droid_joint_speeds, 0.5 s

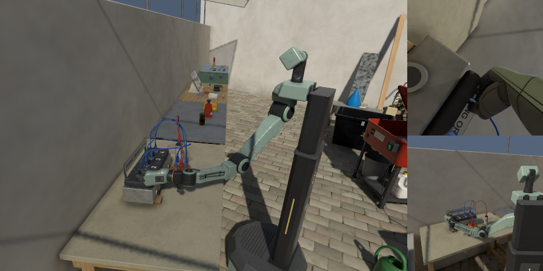R joints -71 45 55 -79 -47 -13, 541 697 181, 98 -20 -3, 20 98 1, 9, tips 20 41 149, 31 69 150, 8 68 149, -14 52 67. Torso joints 593. Base. Camera -307 1398 870, 51 -76 -40, -82 -57 4

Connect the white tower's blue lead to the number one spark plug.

[-0.04, -0.01, 0.02, 0.00, -0.04, -0.01, 0.89, -0.005, -0.057, 0.020, 0.006, 0.033, 0.012, 0.003, 0.028, 0.013, 0.000, 0.000, 0.000, 0.000, 0.000, 0.000, 0.000]
